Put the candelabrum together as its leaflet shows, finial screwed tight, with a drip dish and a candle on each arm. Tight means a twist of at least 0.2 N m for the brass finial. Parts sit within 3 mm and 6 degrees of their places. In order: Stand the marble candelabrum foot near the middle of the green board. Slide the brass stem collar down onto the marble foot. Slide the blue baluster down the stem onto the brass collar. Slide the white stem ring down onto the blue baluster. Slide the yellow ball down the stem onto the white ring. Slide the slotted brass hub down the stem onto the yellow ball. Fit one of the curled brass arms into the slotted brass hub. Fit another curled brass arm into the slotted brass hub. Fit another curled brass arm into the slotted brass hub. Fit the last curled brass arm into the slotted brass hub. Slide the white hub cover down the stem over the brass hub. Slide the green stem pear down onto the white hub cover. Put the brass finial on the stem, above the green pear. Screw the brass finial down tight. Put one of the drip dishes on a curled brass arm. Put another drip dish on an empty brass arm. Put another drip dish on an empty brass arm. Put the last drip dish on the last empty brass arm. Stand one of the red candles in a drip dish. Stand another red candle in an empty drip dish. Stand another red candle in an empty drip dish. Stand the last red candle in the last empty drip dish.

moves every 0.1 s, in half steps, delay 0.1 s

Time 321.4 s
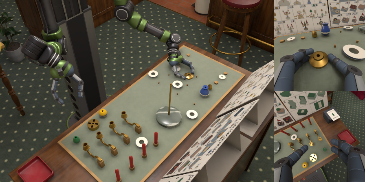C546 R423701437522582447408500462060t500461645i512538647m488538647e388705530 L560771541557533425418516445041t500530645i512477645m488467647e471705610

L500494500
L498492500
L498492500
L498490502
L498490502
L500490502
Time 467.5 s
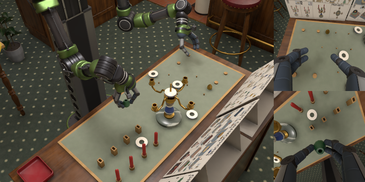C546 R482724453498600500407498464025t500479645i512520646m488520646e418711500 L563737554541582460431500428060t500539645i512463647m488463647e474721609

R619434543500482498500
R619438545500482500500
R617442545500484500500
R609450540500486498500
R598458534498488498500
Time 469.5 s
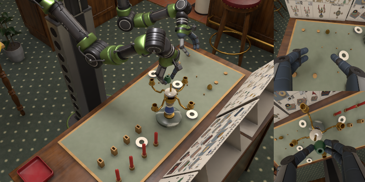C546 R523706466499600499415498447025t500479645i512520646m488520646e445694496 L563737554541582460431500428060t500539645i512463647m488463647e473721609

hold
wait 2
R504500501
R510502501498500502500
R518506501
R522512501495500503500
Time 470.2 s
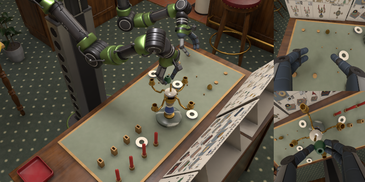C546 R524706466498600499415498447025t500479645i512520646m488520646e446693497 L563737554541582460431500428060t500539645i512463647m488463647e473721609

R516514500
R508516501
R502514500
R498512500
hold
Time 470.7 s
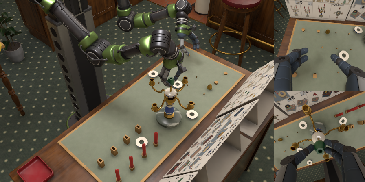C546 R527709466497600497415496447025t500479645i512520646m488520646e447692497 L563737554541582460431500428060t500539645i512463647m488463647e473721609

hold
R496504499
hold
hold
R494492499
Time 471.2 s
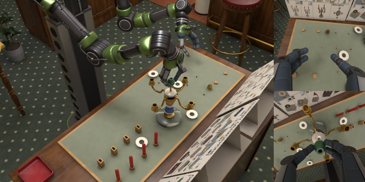C546 R527710466497600497415496447025t500479645i512520646m488520646e447693497 L563737554541582460431500428060t500539645i512463647m488463647e473721609

R492482499500500498500
R482474499
R474472500503500496500
R472480500
R478488501
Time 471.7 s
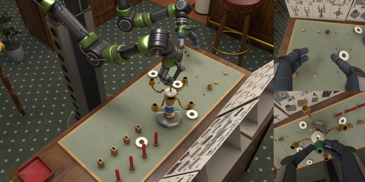C546 R524707466498600498415497447025t500478645i512520646m488520646e446693497 L563737554541582460431500428060t500539645i512463647m488463647e473721609

R486494500502500500500
hold
hold
hold
hold
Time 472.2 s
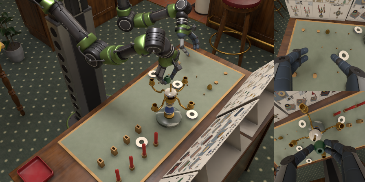C546 R523706466498600499415498447025t500478645i512520646m488520646e445694496 L563737554541582460431500428060t500539645i512463647m488463647e473721609

R504500503
R510500501498500502500
R520506501496500501500
R522510501495500503500
R518514501
R508516501
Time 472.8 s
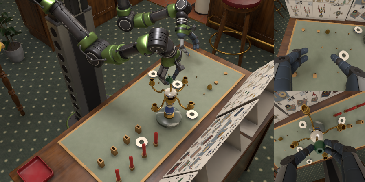C546 R526707466497600497415496447025t500478645i512520646m488520646e447692497 L563737554541582460431500428060t500539645i512463647m488463647e473721609

R502514500
R498512502
hold
R496504499
hold
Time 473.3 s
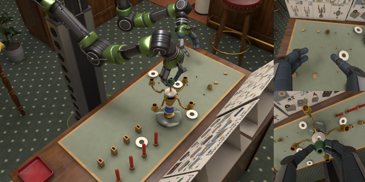C546 R527710466496600497415495447025t500478645i512520646m488520646e447692497 L563737554541582460431500428060t500539645i512463647m488463647e473721609

hold
hold
R496506499
R496514499
R496530499
R496542499
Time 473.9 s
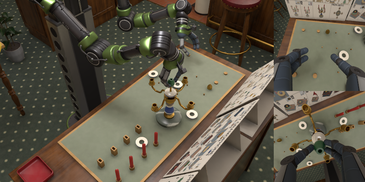C546 R527712466496600497415495447025t500478645i512520646m488520646e446693498 L563737554541582460431500428060t500539645i512463647m488463647e473721609

R496546501
R496542501
R496530499
R496520499t500507498i500493498m500494498
Rt500502499i500498499m500498499
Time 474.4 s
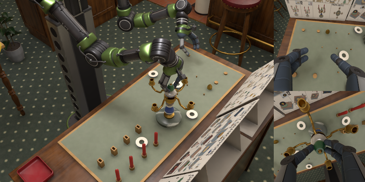C546 R527720466496600497415495447025t500478645i512520646m488520646e444696499 L563737554541582460431500428060t500539645i512463647m488463647e473721609

Rt500499500i500501500m500501500
Rt500498500i500502500m500502500
Rt500498500i500503500m500503500
hold
hold
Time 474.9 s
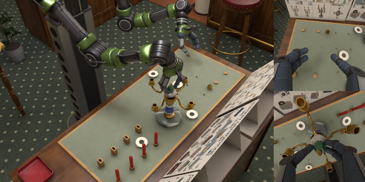C546 R527721466496600497415495447030t500475645i512522646m488522646e444696499 L563737554541582460431500428060t500539645i512463647m488463647e473721609

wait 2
R498490502t500495500i500505500m500506500 L501500496502498502500
R498480502 L506504489503494505500t500496500i500504500m500504500
R498460502 L513510478507488507500t500488500i500511500m500511500
R496446501i500502500 L519518464510482512500t500492499i500506499m500507499
R486438502496498497500 L527524451514474516500t500498500i500502500m500503500
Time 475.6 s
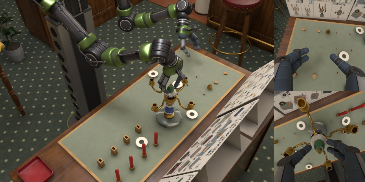C546 R527717466496600497415495447041t500470645i512528647m488528647e445695498 L565738552541584464434499425047t500532645i512468647m488468647e476721608

R469438502493494495500i500501500 L535530440513468520500t500498500i500502500m500503500
R446450498489492492500 L538534435515464524500t500484496i500512498m500512497
R422464491485490490500 L538534433514462526500t500497500i500503500m500503500
R398484481482488485500 L538534431512462526500t500494499i500505499m500506499
R381502473478486481500 L538532431510462526500t500505502i500498501m500497501
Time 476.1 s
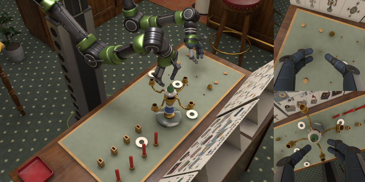C546 R518707465502599490417496444042t500470645i512529647m488529647e439700499 L572746540532593482453499412030t500523644i512475646m488476646e488718600

R369518467475484478500 L538532431510462526500
R366526465475484476500 L536532432509460525500
R366530465475486476500 L536532432508460527500
R366532465475486476500 L536532434506460527500
R367532467475486476500 L533528438505464525500
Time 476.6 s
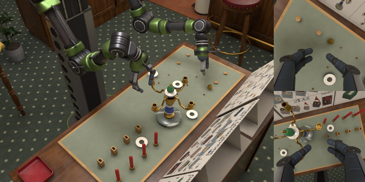C546 R493711458520595474423499436042t500470645i512529647m488529647e415714506 L580753526517599496479499402035t500527645i512474646m488474646e502711589

R371532468477488477500 L528526443503466523500
R385528472479490479500 L523520455501472518500
R400524476482490481500 L517516466500478514500
R422518483486492486500 L511510479499486510500
R441514488489494490500 L508506487499492506500
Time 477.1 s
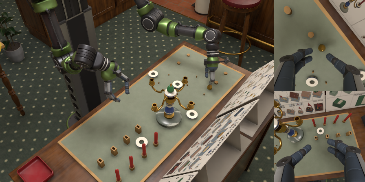C546 R469717452537585463429500429042t500470645i512529647m488529647e396720519 L585758516502600500501500400035t500527645i512474646m488474646e512703581

R461508492493498493500
R475506494
R486502498498500498500 L500500500500498500500
hold
hold
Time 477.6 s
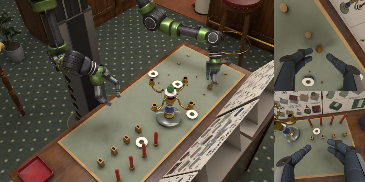C546 R463718450541582460430501428042t500470645i512529647m488529647e393721522 L586759515500600500503500400035t500527645i512474646m488474646e513702580

hold
hold
hold
hold
R500498502 L496498499
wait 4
L500506502
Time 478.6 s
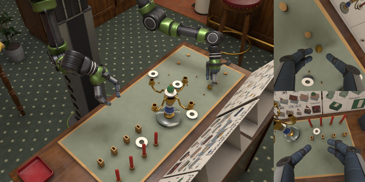C546 R463718450541582460430500428042t500470645i512529647m488529647e393721522 L586759515500600500504500400035t500527645i512474646m488474646e513702580

L500514502
L500530502
L498542502
L498546502
L498540502t500496500i500504500m500503500
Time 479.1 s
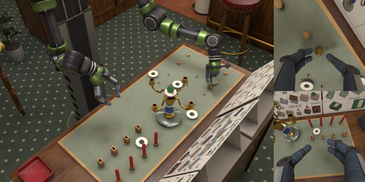C546 R463718450541582460430500428042t500470645i512529647m488529647e393721522 L586765515500600500504500400035t500527645i512474646m488474646e513702580

L498528500t500488500i500512500m500511500
L498520500t500488500m500511500
Lt500489500i500512500m500511500
Lt500499499i500501499m500500499
Lt500494497i500505497m500503498
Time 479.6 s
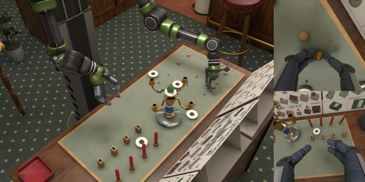C546 R463718450541582460430501428042t500470645i512529647m488529647e393721522 L586769515500600500504500400020t500518647i512482648m488482647e514701579

L498504502t500489494i500508495m500507496
R500500500 Li500509496
Lt500488495i500511496m500509497
Lt500489496i500511497
hold
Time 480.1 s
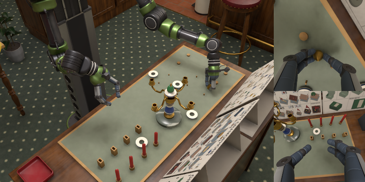C546 R463718450541582460430501428042t500470645i512529647m488529647e393721522 L586770515500600500504500400018t500517644i512482646m488482646e514701579

L498498502
L498496502
L498490502
L498484502
L498480502
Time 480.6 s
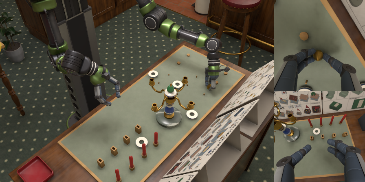C546 R463718450541582460430500428042t500470645i512529647m488529647e393721522 L586769515500600500504500400018t500517644i512482646m488482646e513702580

L498480502
L498484502
hold
hold
hold
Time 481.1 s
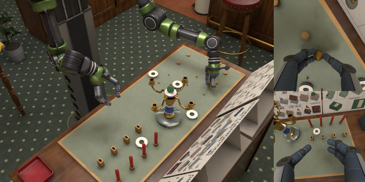C546 R463718450541582460430500428042t500470645i512529647m488529647e393721522 L586766515500600500504500400018t500517644i512482646m488482646e513702580

R498498502
R498490502e502492498 L498490500e504488499
R498478502e502478498 L498476500e504476499
R498460502e502462498 L498458502e502460498
R498444502e503450494 L498444502e502448498
R498434502e505444493 L498434502e502444498
R498434502e505444491 L500432502e502442498
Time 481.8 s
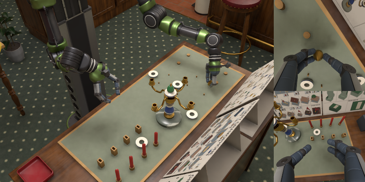C546 R463712450541582460430500428042t500470645i512529647m488529647e394714522 L586760515500600500504500400018t500517644i512482646m488482646e513695580

R498438502e505446493 L500436502e502444498
R498446502e503446496 L500444502e504444499
R498446502e502446498 L498446502e502444498
R498448502e500446500 L498446502e502442498
R498446502e502444498 L498444502e502442498
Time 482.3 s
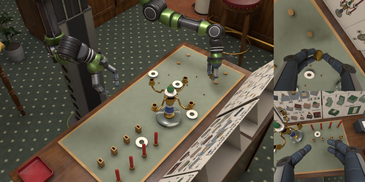C546 R463699450541582461431500428042t500470645i512529647m488529647e394703521 L586748515500600500504500400018t500517644i512482646m488482646e513684580

R498446502e500444498 L498444502e502442498
R498448502e500444498 L498446502e502442498
R498454502e499446504 L498452500e505442497
R498468502e497458504 L498466500e505452497
hold
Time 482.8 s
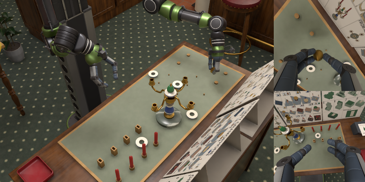C546 R463689450541582461430501428042t500470645i512529647m488529647e393692522 L586737515500600500504500400018t500517644i512482646m488482646e513673580

hold
hold
hold
L496490499
L490480497
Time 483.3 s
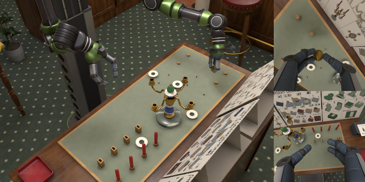C546 R463688450541582461430501428042t500470645i512529647m488529647e393691522 L586736515500600500504500400018t500517644i512482646m488482646e513672580

R498498502 L480466487
L467452475
L447442458
L431438444
L417436432
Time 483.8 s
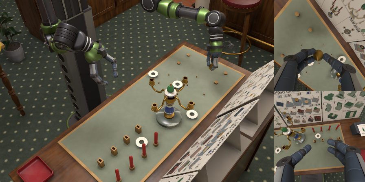C546 R463688450541582460430500428042t500470645i512529647m488529647e393691522 L579727508500600500504500400018t500517644i512482646m488482646e509674578

L409438427
L404440424
L400444423
L400446423
L400446423
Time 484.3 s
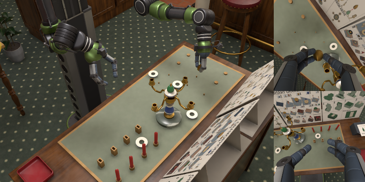C546 R463688450541582460430501428042t500470645i512529647m488529647e393691522 L560716493500600500504500400018t500517644i512482646m488482646e501675573

L398450423
L398452423
L396460425
L396466425
L403478430
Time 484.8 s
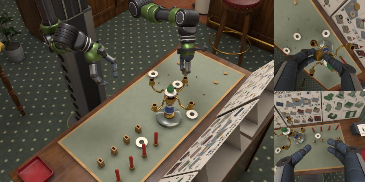C546 R463688450541582460430501428042t500470645i512529647m488529647e393691522 L539707477500600500504500400018t500517644i512482646m488482646e494674565

L414486437
L432494452
L448500464
L467502477
L478502487
